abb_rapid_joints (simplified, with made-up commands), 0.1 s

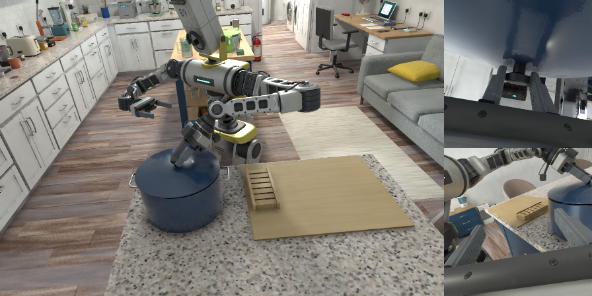R joints 21 65 -30 126 -29 53 -81, 298 -90 1130, -14 99 0, 99 14 1, 104. L joints 116 70 -113 122 -110 44 38, 502 220 1112, 69 -32 -65, 42 91 0, 35. Torso joints 463. Base. Camera 1036 888 1664, -64 -56 -53, -63 78 -7
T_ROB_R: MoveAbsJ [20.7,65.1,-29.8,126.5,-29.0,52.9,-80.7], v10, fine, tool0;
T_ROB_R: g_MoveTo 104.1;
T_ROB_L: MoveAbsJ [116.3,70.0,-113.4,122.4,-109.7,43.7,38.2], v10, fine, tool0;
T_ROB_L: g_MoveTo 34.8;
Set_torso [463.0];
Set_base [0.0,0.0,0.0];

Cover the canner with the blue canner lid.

T_ROB_R: MoveAbsJ [20.6,65.0,-29.8,126.4,-29.0,52.9,-80.7], v10, fine, tool0;
T_ROB_L: MoveAbsJ [115.3,70.1,-113.6,122.6,-111.2,43.0,39.0], v40, fine, tool0;
T_ROB_L: g_MoveTo 0.2;
